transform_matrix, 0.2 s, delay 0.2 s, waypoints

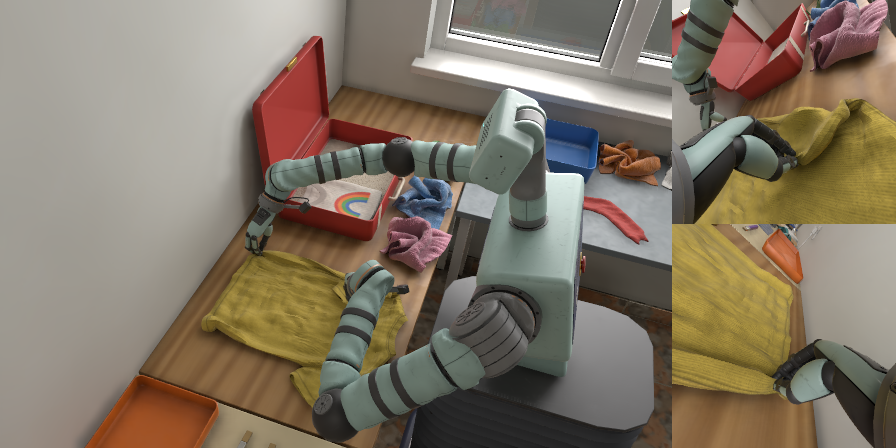R 679 -106 22, 0 -2 -100, 42 91 -2, 0, tips 12 39 102, 18 46 105, 5 46 105. L 400 -20 33, 0 -3 -100, -66 75 -2, 0, tips 15 -36 103, 18 -47 106, 4 -41 103. Base. Camera 151 958 1171, 22 -71 -67, -94 -34 4
right matrix: -0.909 0.416 -0.003 0.679 0.416 0.909 -0.021 -0.106 -0.007 -0.021 -1.000 0.022; gripper: 0.000; thumb: 0.012 0.039 0.102; index: 0.018 0.046 0.105; middle: 0.005 0.046 0.105
left matrix: -0.752 -0.659 0.000 0.400 -0.659 0.752 -0.027 -0.020 0.018 -0.020 -1.000 0.033; gripper: 0.000; thumb: 0.015 -0.036 0.103; index: 0.018 -0.047 0.106; middle: 0.004 -0.041 0.103
base: 0.000 0.000 0.000

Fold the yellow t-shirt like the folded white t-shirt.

right matrix: -0.901 0.433 -0.001 0.680 0.431 0.898 -0.086 -0.090 -0.036 -0.078 -0.996 0.046; thumb: 0.016 0.063 0.088; index: 0.016 0.028 0.096; middle: 0.004 0.036 0.100
left matrix: -0.752 -0.659 0.002 0.395 -0.655 0.747 -0.112 0.003 0.072 -0.086 -0.994 0.058; thumb: 0.017 -0.063 0.088; index: 0.016 -0.024 0.095; middle: 0.004 -0.035 0.100
